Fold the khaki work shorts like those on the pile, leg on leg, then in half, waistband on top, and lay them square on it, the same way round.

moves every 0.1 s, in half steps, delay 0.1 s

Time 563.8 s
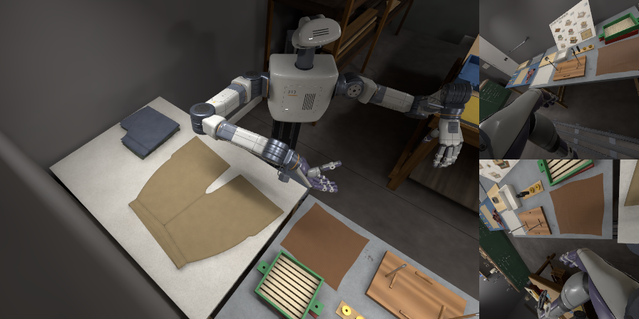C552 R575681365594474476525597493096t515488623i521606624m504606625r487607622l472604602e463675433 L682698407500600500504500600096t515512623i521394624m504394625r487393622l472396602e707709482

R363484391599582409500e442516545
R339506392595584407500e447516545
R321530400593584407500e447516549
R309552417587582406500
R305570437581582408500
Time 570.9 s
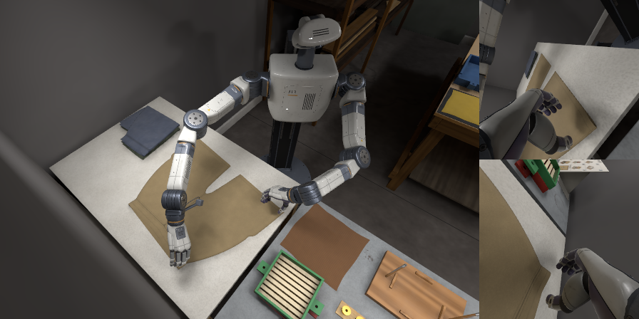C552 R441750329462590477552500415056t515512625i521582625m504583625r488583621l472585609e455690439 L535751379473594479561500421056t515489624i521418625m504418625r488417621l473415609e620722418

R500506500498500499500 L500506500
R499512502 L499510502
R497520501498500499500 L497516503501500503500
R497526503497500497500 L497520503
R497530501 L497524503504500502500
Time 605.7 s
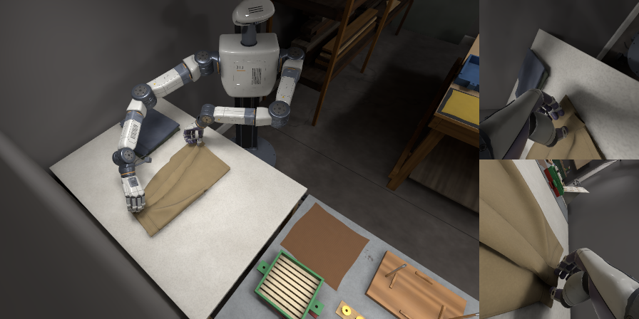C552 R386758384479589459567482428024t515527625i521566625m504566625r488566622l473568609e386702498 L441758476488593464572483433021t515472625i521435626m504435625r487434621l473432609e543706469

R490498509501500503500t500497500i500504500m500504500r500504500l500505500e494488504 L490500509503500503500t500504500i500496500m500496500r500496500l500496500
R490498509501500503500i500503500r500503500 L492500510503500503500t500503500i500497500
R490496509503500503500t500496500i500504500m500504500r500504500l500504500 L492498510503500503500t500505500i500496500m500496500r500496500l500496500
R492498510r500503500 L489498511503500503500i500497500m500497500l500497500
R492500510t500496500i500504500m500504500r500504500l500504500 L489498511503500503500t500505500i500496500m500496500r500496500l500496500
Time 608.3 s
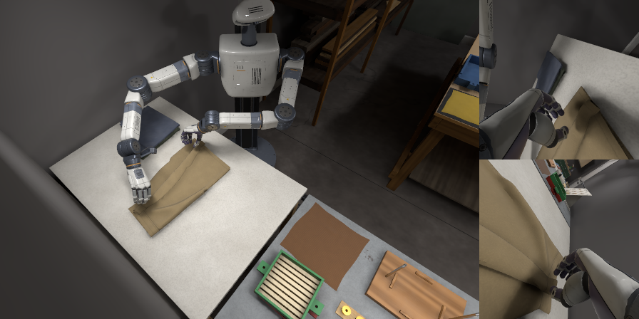C552 R397751389478591464567487427020t515530624i521563625m504565625r487564622l472566609e382694503 L440751463471592472574503433017t516467623i521437624m504434625r487436621l472434609e551708468

R558506500501500498500t500503500m500496500 L523508434502500510500t499500501m500504501e523504497
R554512501t500504499i500497499m500499500r500496500l500496500 L522512436502500510500t499498500i500504500m500504500r500505500l501504500e520504498
R548516500502500496500t502516495i499492497m500496499 L520516441501500509500t500497500m500505500
R541518500t500502500i500498500m500499500e508496486 L517520449502500510500t500496499m500501500
R534524501t501511497i500493499m500496499 L512522460502500510500t501487496i500506498m500503499l500501500e511516505
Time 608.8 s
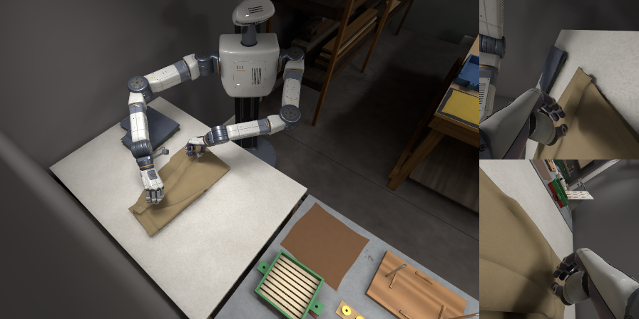C552 R409754389480591464566486427003t516541621i521556624m504561624r487559622l472561609e383693500 L445754448463589474573511433010t515466624i521441625m504440625r487441621l473438609e555711468

R528524501501498498500t499494503i500502502m500498501 L511526468502498510500t500498500i500502500m500501500e508508501
R517524501t500504499i500498499m500498500 L507524477t501492498i500505499m500503499
R510524502t499494502i500504501m500499501 L505526487500500504500t500507502i500497501m500499500
R506522502 L500520494500500504500t500505502m500500501
R502518501 L502518496500500504500m500500501
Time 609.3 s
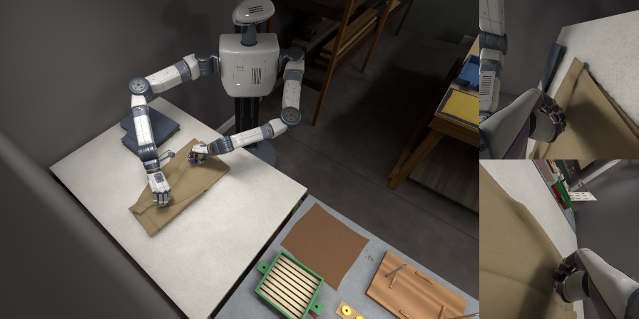C552 R414760390481592465567486427006t515538623i521558625m504559625r487559622l472561609e385694498 L447760443458588475573516433005t516463623i521443625m504441625r487441621l473439609e556715469

hold
hold
R500500500501500498500
hold
hold
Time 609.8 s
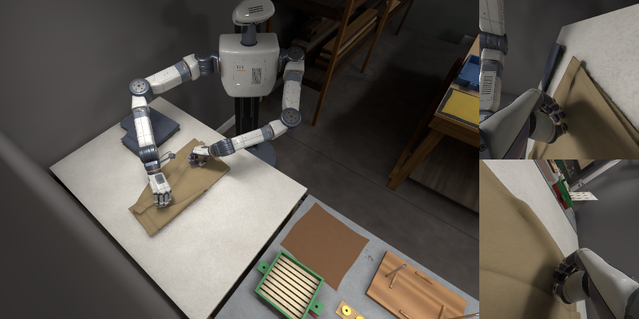C552 R414761390482592465567485427008t515536624i521559625m504558625r487559622l472561609e385695498 L447761443457587475573517433008t515465625i521442625m504442625r487441621l472439609e556716469

hold
R499502502 L497502501502500501500
R498504504501500503500 L495504502
R496506505 L494506504
R496506505 L494506504
R492504508 L493504506
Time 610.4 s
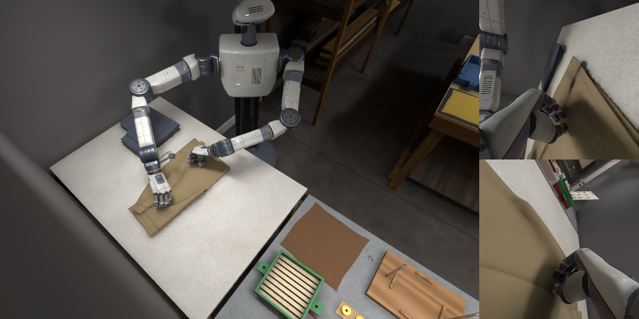C552 R413762390481592465567486427008t515536624i521559625m504558625r487559622l472561609e385695499 L446762443457587476573517433008t515465625i521442625m504442625r487441621l472439609e555717470

R492502510 L490502509
R486500512 L488500512
R486500514 L485500515
R483500515 L482500516
R482500516 L482500518t500499499
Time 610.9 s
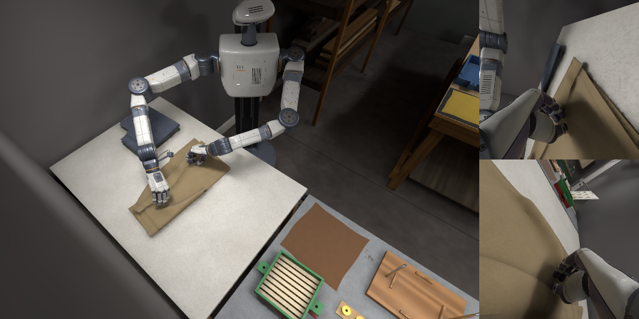C552 R410762393481592465567486427008t515536624i521559625m504558625r487559622l472561609e383695502 L443762446457587476573517433008t515465625i521442625m504442625r487441621l472439609e553717470

R482500518 L482500518
R482500518 L482500516
R482500516 L480500518
R480500516 L482500516
R482500516 L482500516
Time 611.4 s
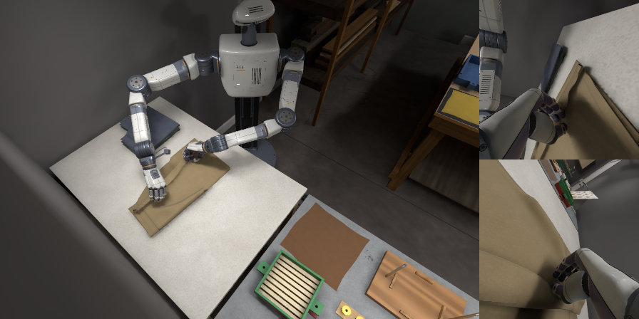C552 R406762398481592465567486427008t515536624i521559625m504558625r487559622l472561609e380695506 L438762450457587476573517433008t515464624i521442625m504442625r487441621l472439609e550717471

R485502515 L486500514t500500501
L490500509
R497500503
hold
hold
Lt500500499
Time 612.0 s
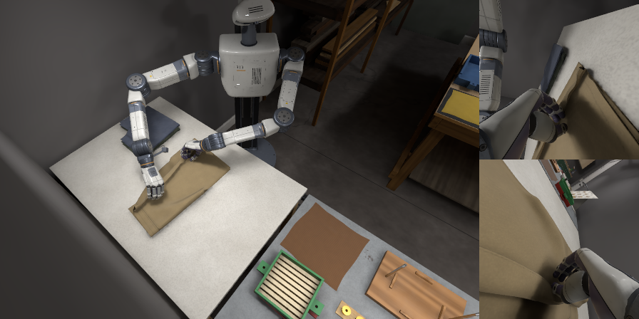C552 R404762400481592465567486427008t515536624i521559625m504558625r487559622l472561609e379695508 L436762452457587476573517433008t515465624i521442625m504442625r487441621l472439609e549717471

hold
R495500502 L497502501
R488500508 L495502507499500502500
R483500515 L489502511e496496498
R482500518 L485500515
R480500518 L480498518t500500501
R479500519 L479498519
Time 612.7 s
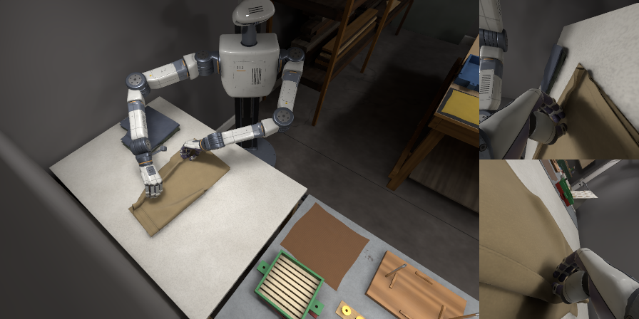C552 R401762402481592465567487427008t515536624i521559625m504558625r487559622l472561609e377695512 L434762454456587476572518433008t515465624i521442625m504442625r487441621l472439609e548716471

R476498520 L478498521
R476498522 L478498521
R476498522 L476498522t501499500
R477498523 L476498520i500499501
R478498521 L476498520
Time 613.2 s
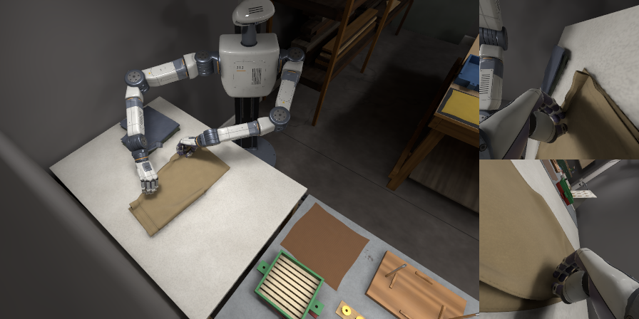C552 R395761408481592465567486427008t515536624i521559625m504558625r487559622l472561609e375694518 L428761460456587476572518433008t515465625i521442625m504442625r487441621l472439609e543716472

R478498521 L479498519
R479498519 L482498518
R482496518t500499501 L482496516
R486496514 L486496514
R489494511 L490494509
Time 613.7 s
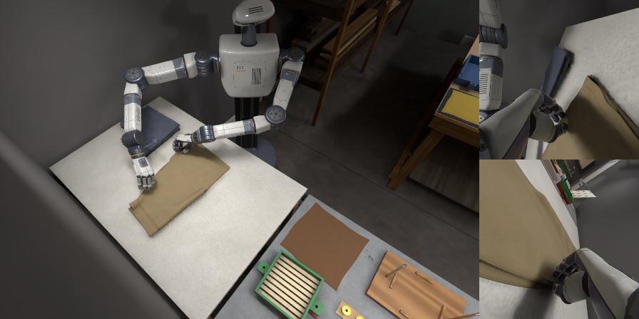C552 R390761412481592465567486427009t515535624i521559625m504558625r487559622l472561609e373694523 L424761464456587476572518433008t515464625i521441626m504442625r487441621l472439609e539715473

R493494506 L493494506
hold
hold
hold
hold
R500494500500506496500t500498500i500502500m500503500r500502500l500502500 L503492499504494502500t500503500i500498500m500497500r500497500l500498500
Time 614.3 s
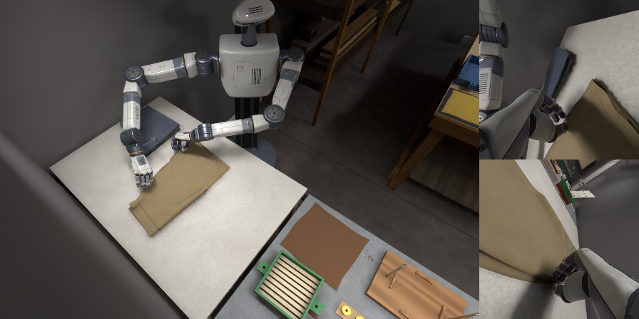C552 R389760413481592465567486427009t515535625i521559625m504558625r487559622l472561609e373693524 L422760465456587476572518433008t515464625i521441626m504442625r487441621l472439609e539714473

R500488500500512494500t500495500i500504500m500505500r500505500l500505500 L503486497506488500500t500505500i500496500m500495500r500495500l500495500
R499482502500518494500i500504500 L505480493508484501500i500496500e514476488
R498482504500520494500t500495500i500504500m500504500r500505500l500504500 L506478492508482501500t500504500i500496500m500497500r500496500l500496500
R500480504501522492500i500504500m500503500l500503500 L511476489510480502500t500504500i500496500m500497500r500496500l500497500
R502480505501522492500t500496500i500505500m500504500r500504500l500504500 L514476488511480500500t500504500i500496500m500496500r500496500l500497500e522484490
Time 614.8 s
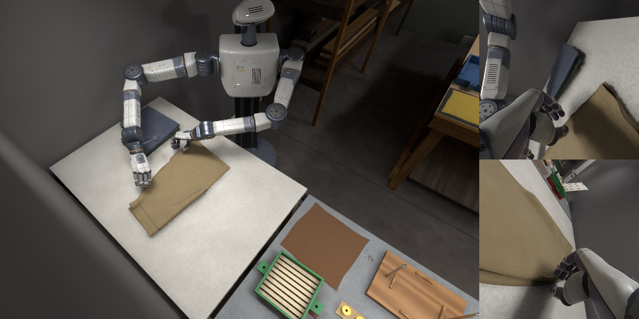C552 R389755414482593469553483417021t514529625i521565625m504565625r487565622l472567609e373692526 L424755463459588476581523446020t515471625i521435626m504436625r487435621l472433609e542710471

R504480506501524492500t501496500m500504500r500504500l500504500 L516476483513478501500t500504500i500496500m500496500r500496500l500496500
R502480510502526490500t501495500i500504500m500505500r500504500l500504500 L519478475513476501500t500504500i500496500m500496500r500497500l500496500
R504482510502528490500i500503500m500504500r500504500l500504500 L522478472512474503500t500504500i500496500m500496500r500496500l500496500e531488489
R506482511500528489500t500496500i500504500m500504500r500504500l500504500 L526480468512474503500t500504500i500496500m500496500l500496500e532500491
R509484515501530487500t500496500i500504500m500504500r500504500l500504500 L531480463514472502500t500505500i500496500m500496500r500496500l500496500e534498492
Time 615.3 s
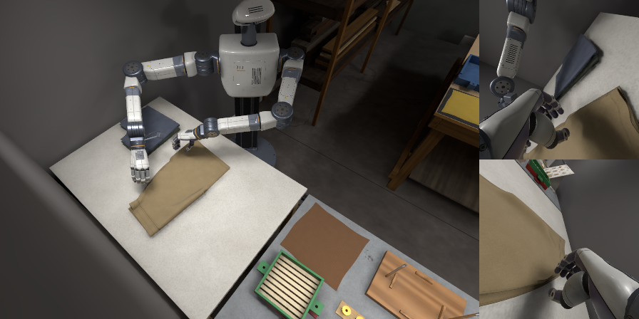C552 R390751416482595473535481408032t515524625i521570625m504571625r487571622l472573609e372691529 L429750458462590477589528465031t515476625i521430626m504430625r487429621l472428609e549707468

R508482516501530487500t500495500i500505500m500504500r500504500l500504500 L533480457514470502500i500497500m500497500r500496500l500496500
R510484517503532488500i500504500m500504500r500504500l500504500 L535482456514470502500t500505500i500496500m500496500r500495500l500496500
R511488520503532488500t500496500i500504500m500504500r500504500l500504500 L537486453514470502500i500496500m500496500l500496500
R515490521501532487500t500496500i500503500m500504500r500504500l500504500 L539488447514470502500t500505500i500495500m500495500r500496500l500496500
R515492521501532487500t500495500i500504500m500504500r500504500l500504500 L540488445514470502500l500496500
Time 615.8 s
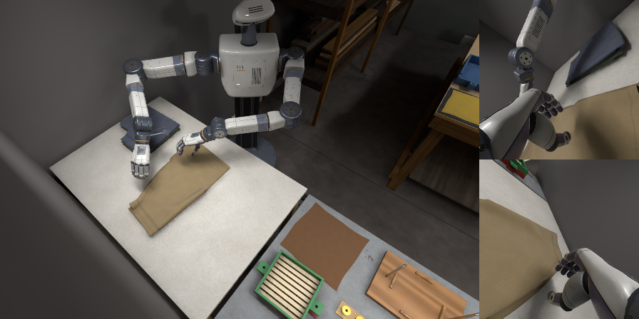C552 R393748421486597479507479402044t515518625i521576625m504577625r487577622l472579609e371690532 L438746447467592480594532492043t515482625i521424626m504424625r487424622l472421609e557704466

R517492522501534487500t500496500i500504500m500504500r500504500l500504500 L541490443514470502500t500505500i500496500m500496500r500496500l500496500
R518494525503534488500t500495500i500505500m500504500r500504500l500504500 L540492441514470502500i500496500m500496500r501496500l500496500
R520496526503532488500i500504500m500504500r500504500l501504500 L537494442514470502500t500505500i500495500m500495500r501495500l501496500
R520498526503532488500t500495500i500504500m500504500r500504500l501504500 L537496442514470502500r500496500l500496500e520494498
R522498524501532487500i500504500m500504500r500504500l501502500 L535498443514470502500t500505500i500496500m500496500r500495500l500496500e516494498
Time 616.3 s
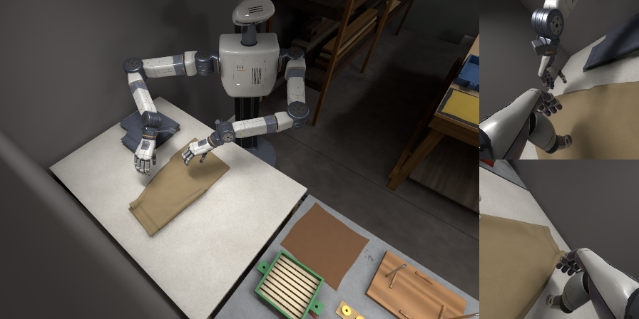C552 R397746427491598483478481404057t515511625i521583625m504583625r487583622l473586609e371690533 L447744433470594483592533521056t515489625i521418626m504417625r488417622l473415609e564704465

R524498525501532487500t500495500i500505500m500505500r500505500l500504500 L533498442514470502500t500505500i500495500m500495500r500495500l500496500e512494498
R524500525503530488500l500501500 L527500444514470502500r500496500l501498500
R522502524503528488500t500495500i500505500m500505500r500505500l500505499 L524500447514472502500t500505500i500495500m500495500r500495500l500496499
R523504523502528490500 L521504450513474501500
R524504521502528490500t500495500i500505500m500505500r500505500l500505498 L517504453513476501500t500505500i500495500m500495500r500495500l500495498
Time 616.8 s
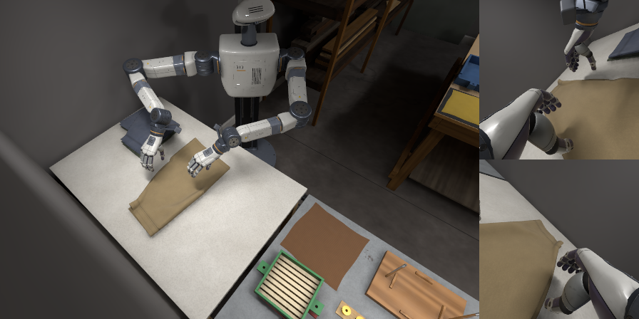C552 R403746433496599485452486413070t515505625i521589625m504589626r487590622l473592608e371690532 L454744419472595488584530546069t515495625i521411626m504411626r488410622l472409608e565703465

R524502521502526490500l500503499 L513504458510476502500l500497499
R522502520502524490500t500495500i500504500m500505500r500505500l500504498 L510502461510476502500t500505500i500495500m500495500r500495500l500496499
R521504517503522493500i500503500 L507502466508480501500
R520504515503520493500t500495500i500505500m500505500r500505500l499505498 L504502469509482499500t500505500i500495500m500495500r500495500l500496498
R518504514502518494500m500503500r500503500l499505498e502496484 L503504473508482501500
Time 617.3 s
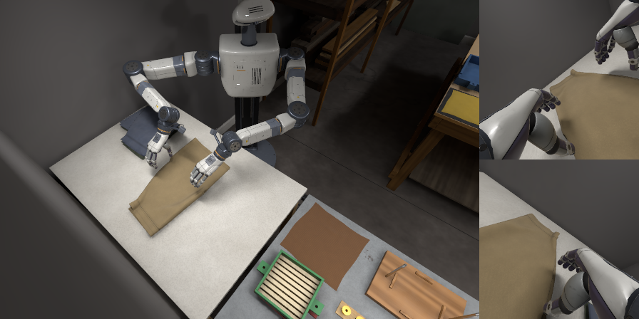C552 R409747438501599487435491425082t515499625i521595625m504596626r487596622l473594607e372691528 L457745410473596492573526563081t514501625i521404626m504405626r488404622l472405607e562703466

R517502511500514494500 L498502478508484501500
R512502507500510496500 L502502486
R503502503501504498500 L500500496
R500500500
hold
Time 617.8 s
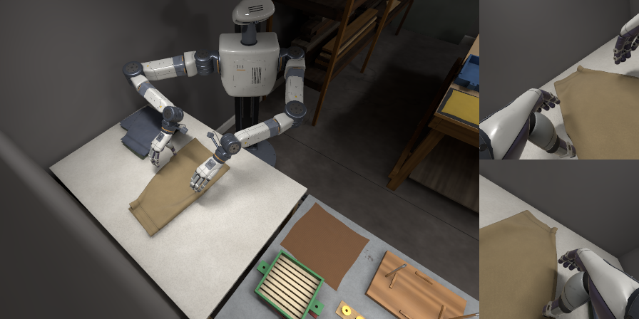C552 R411748440503599487429493430087t515496625i521598625m504597626r487598622l472598606e372690526 L457745407473596493568524569086t514504625i521402626m504403626r487402622l473404607e560703466

hold
L500500500
R503500499 L503500499 B500500499
R503500497 L505500498500498500500 B500500498
R504500495500498500500 L507500499 B500501497
R507500494 L507500499500498500500 B500501496
R509500495500498500500 L510500498500498500500 B501500495
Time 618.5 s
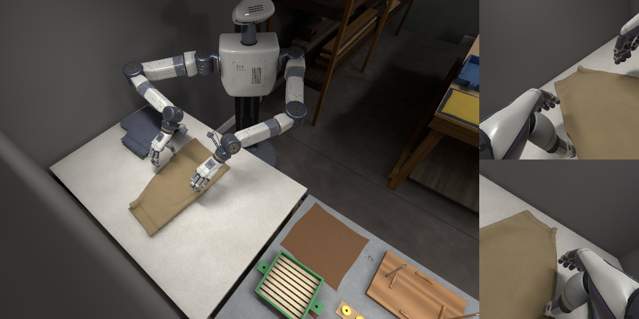C552 R411748440503599487429493430087t515496625i521598625m504597626r487598622l472598606e373690526 L457745407473596493568524569086t514504625i521402626m504403626r487402622l473404606e560703465

R509500493500498500500 L513500495 B501500494
R508502490500496500500 L513502495500496500500 B501501493
R513500490500496500500 L517500496 B501502492
R515500489500496500500 L520500498500496500500 B501502491
R518500488500496500500 L522500494500496500500 B501501490
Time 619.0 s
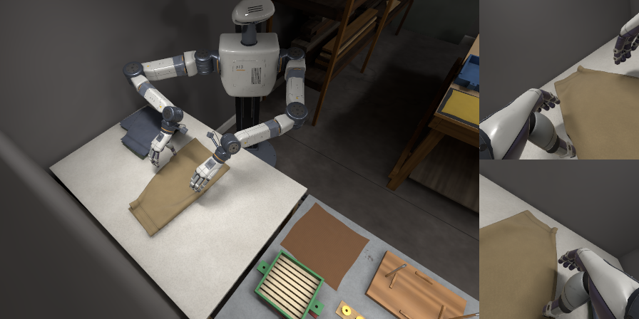C552 R411748440503599487429493429087t515496625i521598625m504597626r487598622l472598606e373691526 L457745407473596493568524569086t514504625i521402626m504403626r487402622l473404606e561703463

R517500485500496500500 L523500492500494500500 B501501489
R517500485500494500500 L523500492500494500500e523494497 B501502488
R521500485500494500500e505498478 L526500494500494500500 B502502487
R525498482500494500500e506492474 L531498493500494500500 B502502486
R524498480500494500500 L529500493500494500500 B502502485
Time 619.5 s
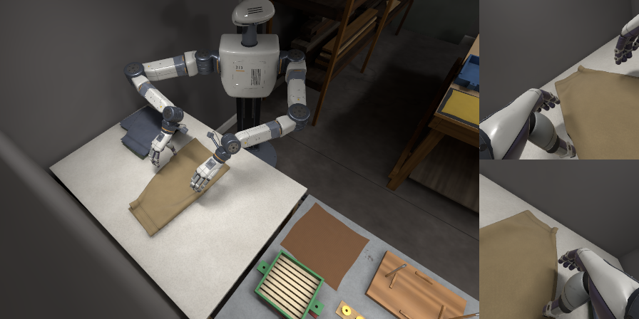C552 R411747439503599487430493429087t515496625i521598625m504597626r487598622l472598606e373691526 L457745407473596493568524569086t514504625i521402626m504403626r487402622l473403606e563702460

R523502481500494500500 L532500491500494500500 B502502484
R524500480500494500500 L532502491500494500500 B501503483
R526500478500492500500 L536500491500492500500 B501503483
R531498478500492500500 L538500492500492500500 B502502482
R530500476500492500500 L539500490500492500500 B503503481
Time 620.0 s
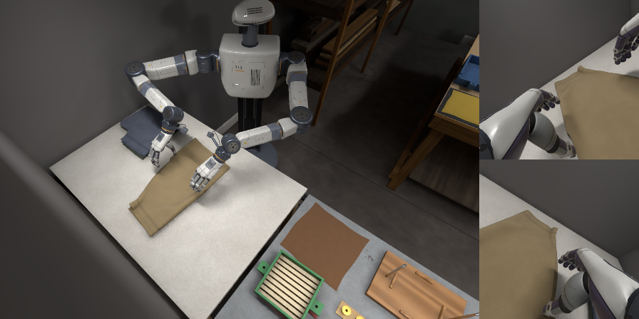C552 R412747440503599488430493429087t515496625i521598625m504597626r487598622l472598606e374691527 L457745407473596493568524569086t514504625i521402626m504403626r487402622l473403606e565703455

R528502475500492500500 L537504489501492498500 B502503480
R532500476500490500500 L541500489500492500500 B502504480
R534500475500490500500 L544500488500492500500e535496499 B502503479
R532500474500490500500 L544498488500490500500e537496500 B502504478
R534502471500492500500 L545500486500490500500e537496500 B502504477
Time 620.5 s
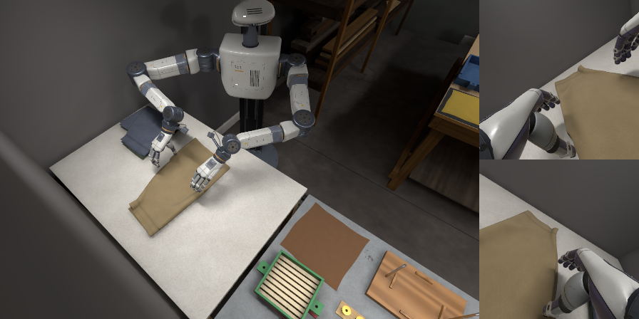C552 R412748439503599488430493429087t515496625i521598625m504597626r487598622l472598606e376692529 L457745407473596493568524569086t514504625i521402626m504403626r487402622l472403606e567703450

R534500471500490500500 L544500488500490500500 B502504477
R536500470500490500500 L546500489500490500500 B502504477
R536500470500490500500 L547502487500490500500 B502504477
R538500470498490499500 L548500488500490500500 B503504476
R536500470498490499500 L547500485500490500500 B502504475
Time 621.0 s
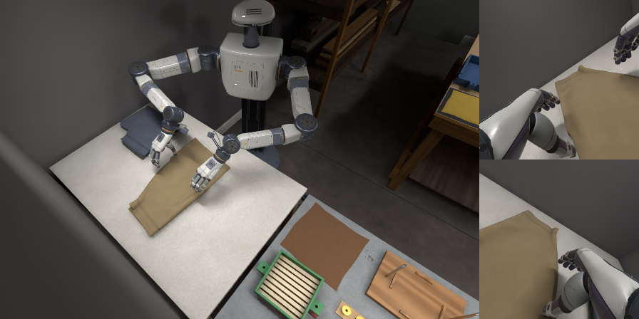C552 R412747439503599488430493429087t515496625i521598625m504597626r487598622l472598606e378693530 L458745407473596492568524569086t514504625i521402626m504403626r487402622l472403606e569704444

R537500468500490500500e513494464 L549500486500490500500 B502505475
R539498469500488500500 L551500487500490500500 B502505475
R538498466500488500500 L551500487500490500500e540494502 B502505474
R538502466500488500500 L550502484501488498500 B502504474
R538500466500490500500 L550500484501488498500 B502504474
